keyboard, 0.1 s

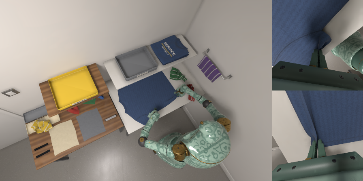R 631 1588 637, -1 100 0, -50 0 87, 6. L 295 1588 336, 0 100 0, 88 0 -48, 4. Base. Camera 2344, 7 92 39, 100 -7 0

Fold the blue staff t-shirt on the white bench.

R> d1 r2 s2 z2 L> d2 r2 s2 x2
